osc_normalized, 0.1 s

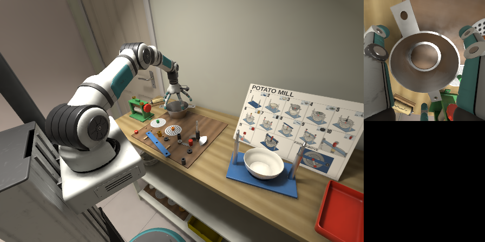R 629 442 1109, 0 0 -100, -88 47 0, 158, tips 0 -104 138, 98 -32 138, 61 84 138, -61 83 138, -99 -32 138. Base. Camera 96 -456 1650, 44 70 -56, 81 -58 -10

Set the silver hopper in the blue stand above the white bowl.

[-0.002, -0.006, -0.001, 0.000, 0.000, 0.000, -1.00, 0.000, 0.000, 0.000, 0.000, 0.000, 0.000, 0.000, 0.000, 0.000, 0.000, 0.000, 0.000, 0.000, 0.000, 0.000, 0.000, 0.000, 0.000]
